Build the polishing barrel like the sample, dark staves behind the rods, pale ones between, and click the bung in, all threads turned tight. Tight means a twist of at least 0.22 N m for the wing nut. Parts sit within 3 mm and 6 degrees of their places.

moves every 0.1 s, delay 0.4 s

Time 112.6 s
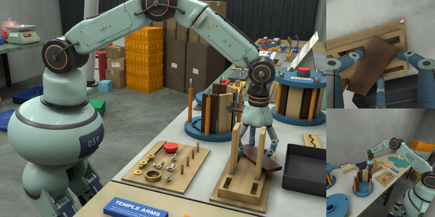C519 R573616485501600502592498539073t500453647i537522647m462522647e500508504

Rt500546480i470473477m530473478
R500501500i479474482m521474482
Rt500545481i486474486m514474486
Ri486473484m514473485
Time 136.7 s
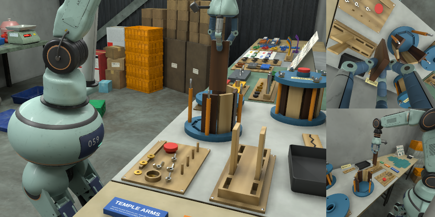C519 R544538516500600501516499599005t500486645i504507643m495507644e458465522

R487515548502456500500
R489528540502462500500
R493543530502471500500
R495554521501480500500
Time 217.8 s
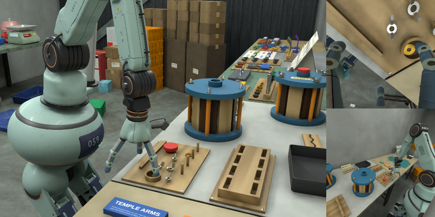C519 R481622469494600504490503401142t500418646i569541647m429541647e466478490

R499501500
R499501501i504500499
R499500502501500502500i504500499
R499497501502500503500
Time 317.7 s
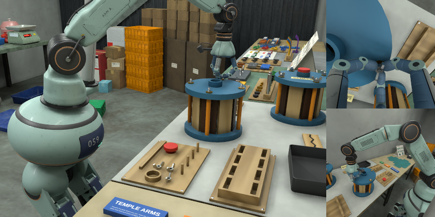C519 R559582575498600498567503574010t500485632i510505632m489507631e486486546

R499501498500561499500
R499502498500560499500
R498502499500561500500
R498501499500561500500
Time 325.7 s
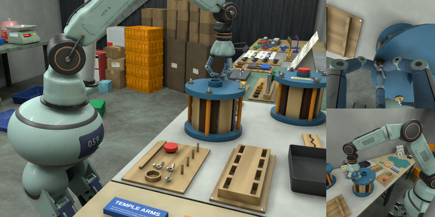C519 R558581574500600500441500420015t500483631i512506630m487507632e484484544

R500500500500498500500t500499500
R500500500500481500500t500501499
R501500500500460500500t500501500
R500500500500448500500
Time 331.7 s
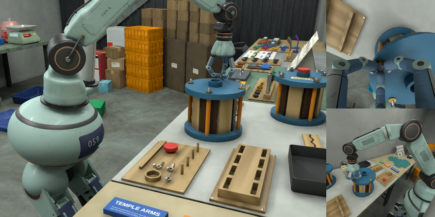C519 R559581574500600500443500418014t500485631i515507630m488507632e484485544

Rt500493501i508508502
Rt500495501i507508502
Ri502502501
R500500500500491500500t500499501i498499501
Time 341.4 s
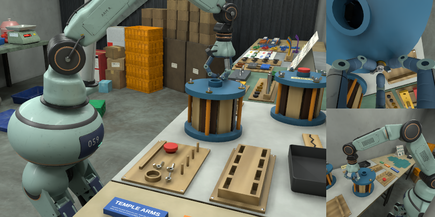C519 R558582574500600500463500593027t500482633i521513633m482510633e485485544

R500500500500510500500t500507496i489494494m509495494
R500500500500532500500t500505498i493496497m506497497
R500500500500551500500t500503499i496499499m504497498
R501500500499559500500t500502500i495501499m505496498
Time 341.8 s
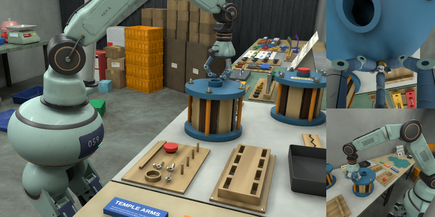C519 R558582574500600500461500592023t500482632i519511632m485509631e485485544

R501500500499560500500t500503499i494500498m506495496
R501500500500560500500t500504498i492500497m507494495
R500501500500560500500
R500501499500560500500t500505498i491500497m508494495
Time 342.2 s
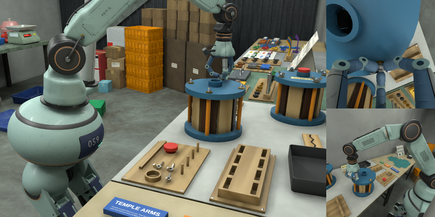C519 R558582574500600500513500599014t500486630i515506630m488508630e485485544

R500501499499560500500t500504498i492501497m507494496
R500501499499561500500t500503499i493502498m506495497
R501501499500560499500t500502499i494503498m504495497
R500501499500561499500t500501500i496504499m503496498
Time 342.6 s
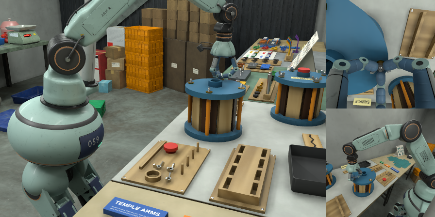C519 R558582574500600500586500552013t500486631i514506630m488508630e485485544

R500501499500561500500t500500501i498504500m502496499
R500501499500561500500t500499501i499504501m501497500
R500501499500560500500
R500501499499560500500t500498501i500503501m500498500
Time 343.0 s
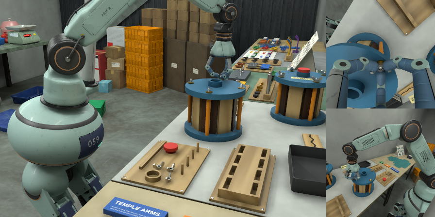C519 R558581574500600500594500465013t500487631i514506630m488508631e484485544

R500501499499561500500m500499500
R499501500500561499500i500503501
R499501500500560499500i500502500
R500501500500560500500t500501500i499500500
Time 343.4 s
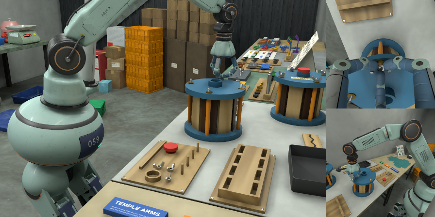C519 R559581574500600500542500409014t500486632i514506631m488507631e484485544

R500501500500552500500t500499500i501501500m498501500
R499501500500527500500t500496499i503503500m496502500
R499501500500509500500t500491500i506506501m492505501
Rt500492500i508509501m492505501
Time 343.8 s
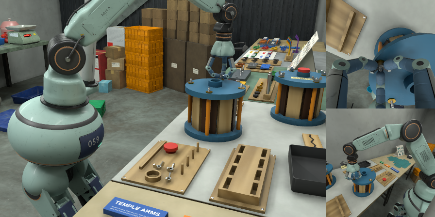C519 R559581574501600500455500411015t500484632i515507631m488507631e484484544

Ri508509502
Ri506509501
R500497500t500499500i501503501
R500490500i497499500
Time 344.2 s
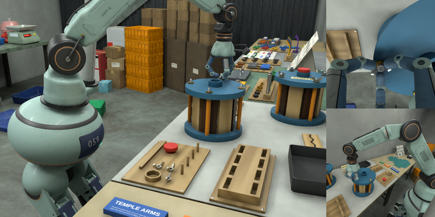C519 R559582574500600500418500442026t500479632i520507631m483510632e485485544

R499481497500499500500i496497500
R495470491
R489467481500498500500i500499500
R481476468500496500500t500503499i498498498m504498498
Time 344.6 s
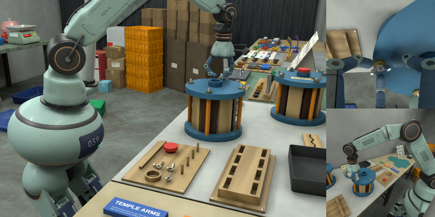C519 R558581574500600500419500442038t500475632i526516632m478512632e484485544

R475489457500494500500t500501500i499499500m501500500
R471502450500494501500t500503499i495497498m505497498
R469510446499494501500t500500501i499500501m499500501
R469513447499493500500t500501500i498499500m502499500
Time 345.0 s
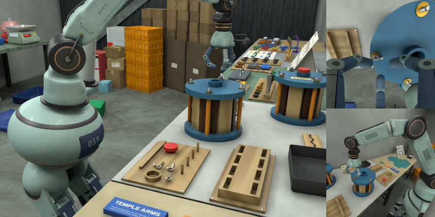C519 R556570570500600500420501440035t500475632i522513632m478513632e479479541

R468514446500493500500t500499501i501501502m498501502
R468513446500494501500i501500501
R468513446499494501500
R469513447499493500500
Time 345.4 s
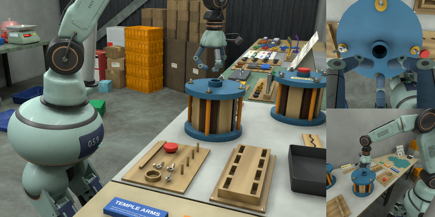C519 R543571547501600500426500433029t500477632i520511632m481511631e465468529

R468514446500493500500
R468514446500493501500
R469513446499493501500
R470513447499494501500
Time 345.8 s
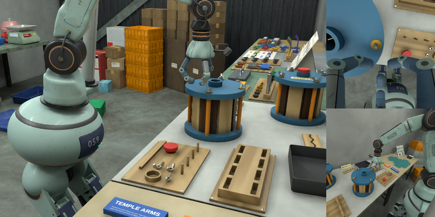C519 R531576526501600500432501427031t500476633i520511633m480512633e458465523

R470515447499494500500
R470519447499494500500
R472527451499494500500
R477539461499495501500
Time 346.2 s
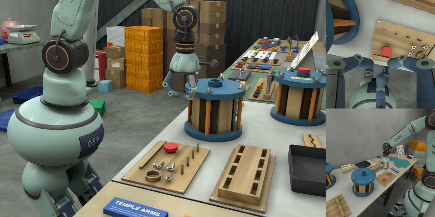C519 R517582503500600501440501420031t500476633i520511633m480512633e452463518

R484548471499496501500
R491551483
R496545492499499500500
R499532498
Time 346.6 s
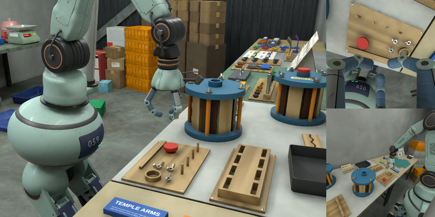C519 R503592478501600501448501414031t500476633i520511633m480512633e455466508

R500519500
hold
hold
R500500500
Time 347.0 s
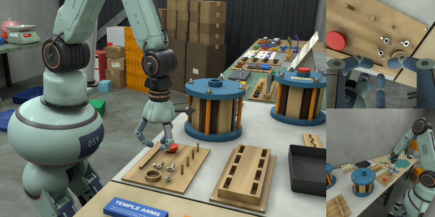C519 R499610472500600500451500413031t500476633i520511633m480512633e464473499

hold
hold
R500504500501498500500t500497500i503502500m497502500
R500509500501496500500t500496500i504503500m496502500
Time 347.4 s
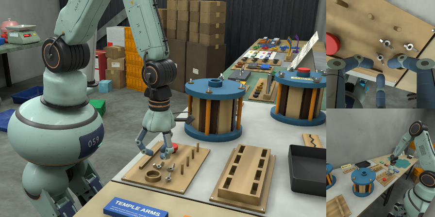C519 R499615472500600500451500413031t500476633i520511633m480512633e467476497

R499514499500494500500
R499517499500493500500t500498500
R500518499
R500516500
R500512500500501499500
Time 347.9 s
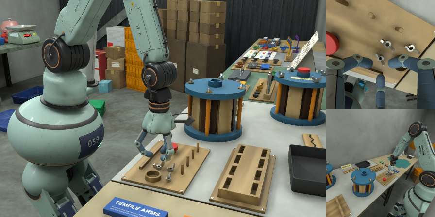C519 R499618472500600500454500411037t500473633i523513633m477513633e470478495

R500508500500503499500
R499505500500506500500
R500503500500507500500
R500503501
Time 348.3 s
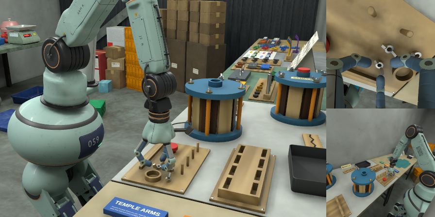C519 R499625471500600500459500409040t500472633i524514633m476514633e474482492

Rt500506500i496497500m503497500
hold
R500502501500501499500t500505500i496497500
Rt500503500i496497500m503496501
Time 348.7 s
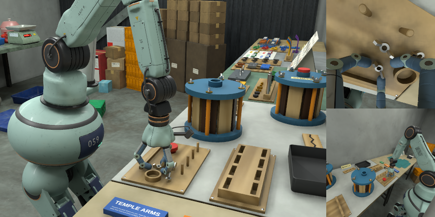C519 R499626471500600500452500412040t500472633i524514633m477515632e474483492

Rt500502500i496498500
Rt500502500i495498500m499498500
Rt500503500i495498500m498499500
Rt500503500i495497500
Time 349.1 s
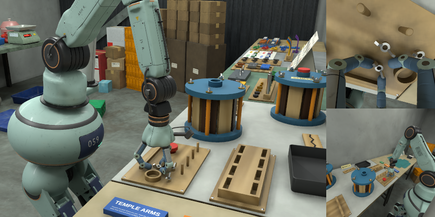C519 R498626471499600500452500413032t500478633i520511633m479515632e474483492

Rt500504500i496497500
Rt500504500i496497500
Rt500504500i495497500
Rt500499499i499499499m499499500
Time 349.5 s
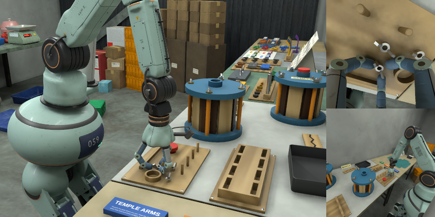C519 R499626471500600500451500413025t500481633i515509633m479514632e474483492

Rt500501498i496498497m503496499
Rt500504496i493496493m507494496
Rt500506496i492495493m508494496
hold
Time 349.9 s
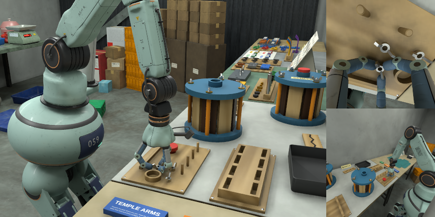C519 R499626471500600500452500413020t500485633i511507634m479514632e474483492

Ri493496495
hold
hold
Rt500502499i496498498m503498499
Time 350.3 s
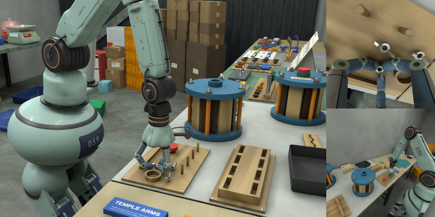C519 R499627471500600500452500413018t500484631i511506631m481512630e474483492

Rt500499500i499500500m500500501
Rt500498500i502501500m498501500
Rt500496500i503502500m496502500
Ri503502499
hold
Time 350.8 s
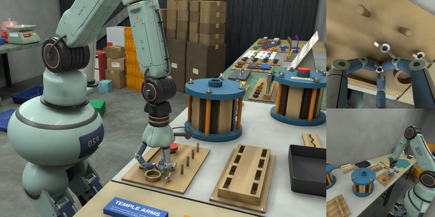C519 R499627471500600500452500413018t500484631i511505632m481512630e474483492

R499501501m495502501
Rm495503502
Rm494503502
hold
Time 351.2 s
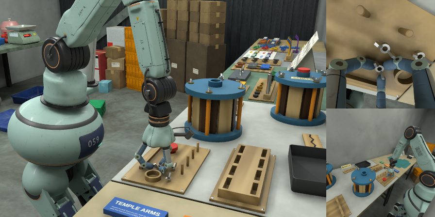C519 R499627471500600500451500413024t500480632i514507632m480513630e474483492

R499501501500503500500m493503502
R499500501500507500500
R499500501500510500500t500504501i497499501m499498504
R499501501500512499500m500498503
R500501501500510499500t500504501i496499501
Rt500504500i496498500m502496500
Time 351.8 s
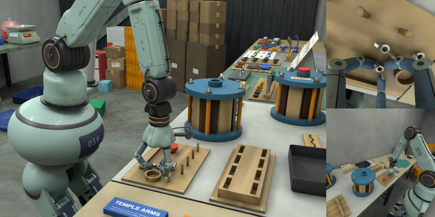C519 R499627471500600500450500413026t500480632i515508631m479514629e475483492

Rt500499500i500499500m502495501
Ri501500500
hold
R501502501m503495500
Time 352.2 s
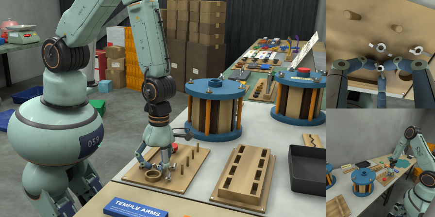C519 R499626471500600500438500421023t500483633i513507633m479516632e474483492

hold
R502502502500502499500m504495500
R503502503500505499500
R505502505500509499500i499500499m500498499
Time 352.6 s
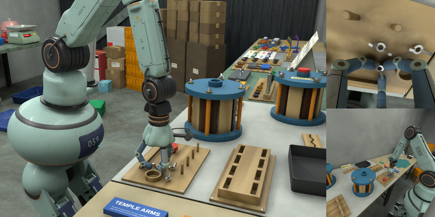C519 R499626471500600500437500422023t500482633i513507633m479515633e474483492

R507502508500514499500t500503498i496498497m501497498
R508501510500518499500t500506496i492496495m504496496
R508500511500520500500t500507496i491494494m507495495
R508499511500519500500m506497496
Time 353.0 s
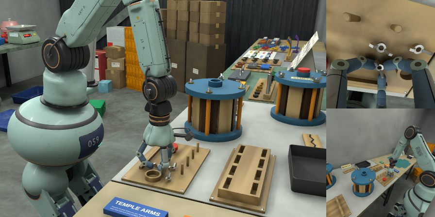C519 R499626472500600500435500424020t500482633i513507633m482513633e474483492

R508499511499518500500t500504498i494494496m503500499
R506500509499516500500t500502499i497497498m500501500
R504500507500511500500t500499500i499500500m499501501
R502500504500506500500t500497500i502501500m497502501
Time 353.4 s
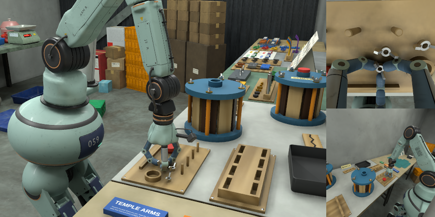C519 R502627476500600501418500442015t500484631i510508632m484509630e476484494

Rt500495500i503502500m496503501
Rt500494501i508504500m494504501
Rt500495501i508503500m495503501
Rm499501501
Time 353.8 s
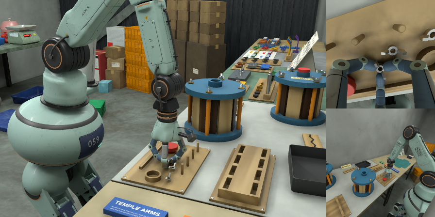C519 R505627480500600500407500463016t500484631i511509632m485508630e478483497

hold
Rm501500501
R500501500500502500500t500506500i496497500m503498501
R500502500500503500500t500506500m503498501
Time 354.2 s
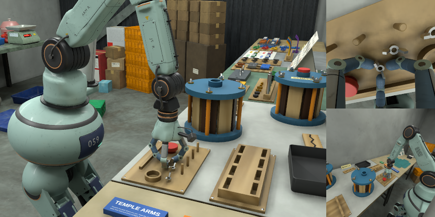C519 R505627480500600500407500464028t500478632i517511632m479512631e478483497

R500501500500503500500m504498500
Rt500503500i496498500m504498500
R500501500t500503500i496498500m504498500
Rt500503500i496498500m504497500
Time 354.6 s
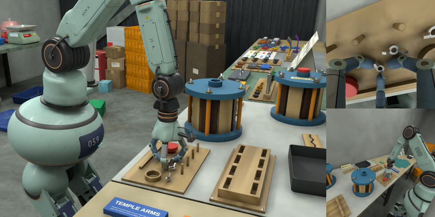C519 R505627480500600500406500466027t500480632i519511632m481511632e478483497

Rt500503500i496498500m504497500
Rt500498500i501500500m504498500
Rm505498500
R500499500t500500499i499499500m501500500
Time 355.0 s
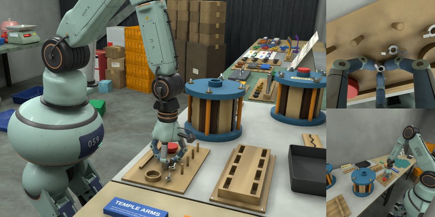C519 R505627480500600500405500467016t500485632i514508632m486508632e478484497

R500494500t500504499i495497498m503499498
R501487500500499500500t500507497i492495495m505497495
R501480501500497500500t500505498
R503477504501490500500
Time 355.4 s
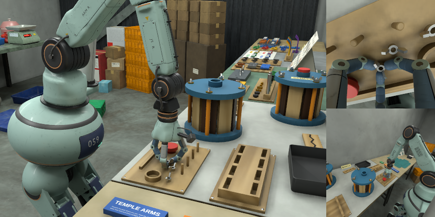C519 R505627480500600500405500467015t500483632i515508633m489506633e478483497

R506478509501480500500m503498498
R510480513500469500500t500505497
R512479517500459500500i493495496m504498498
R514477520501452500500t500506496i493494495m505498497
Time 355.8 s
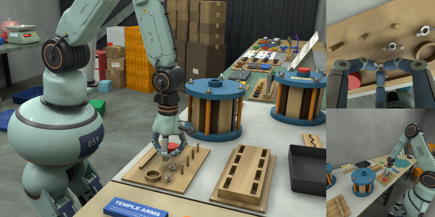C519 R506620480500600500407500464011t500485632i512508632m491505631e474480499

R516476522501449500500i492494494m506497496
R517475522501448500500
R517475522501446500500
R516475522501446500500
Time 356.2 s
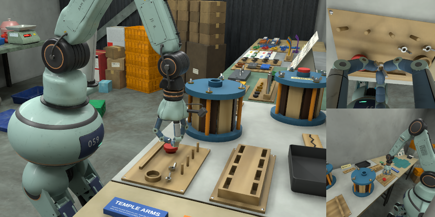C519 R511610488500600500444500417011t500486632i512508632m490505631e469473506

R516475522501446500500
R516476522501447500500
R516476522501448500500t500506496i492493494m506498497
R516475522501447500500
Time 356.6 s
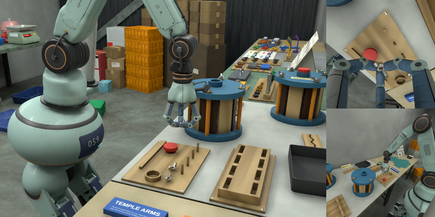C519 R518599498500600500520500402011t500486632i512508632m490505631e465469513

R516475522501447500500
R516475522501447500500
R516475522500447500500
R516476522500447500500
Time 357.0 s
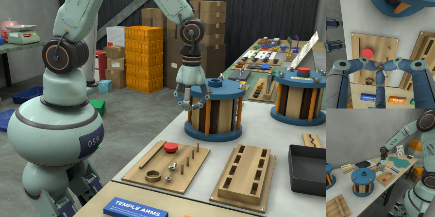C519 R525588507499600500584501446011t500486632i512508632m491505631e462467518

R516476522501447500500
R516476521501448500500
R515477520501451500500
R514479519501456500500
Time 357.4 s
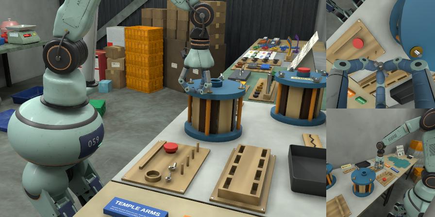C519 R532577517499600499598501522010t500486632i512508632m491505631e460466521

R512483516500463500500
R508493511500472500500
R505506507500482500500
R503515504500491500500
